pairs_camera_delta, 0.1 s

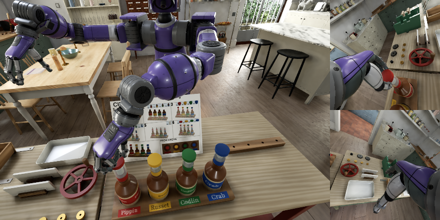R -510 -137 577, 3 78 62, -36 59 -72, 96, tips 15 -12 123, 21 106 124, 4 106 125, -13 107 122. L -145 148 432, 4 78 62, 69 -47 55, 38, tips 15 -20 124, 24 -72 125, 6 -73 125, -10 -43 56. Base. Camera 643, -4 -78 -62

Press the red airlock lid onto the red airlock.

R: position x=+0 y=+0 z=+0 thumb thumb_x=+0 thumb_y=+0 thumb_z=+0 | L: position x=+1 y=+1 z=+0 rotation rx=-0.2 ry=-0.5 rz=+0.0 grip=-15 thumb thumb_x=+2 thumb_y=-21 thumb_z=-5 index index_x=-2 index_y=+11 index_z=-3 middle middle_x=+0 middle_y=+11 middle_z=-4 ring ring_x=+0 ring_y=+0 ring_z=+0
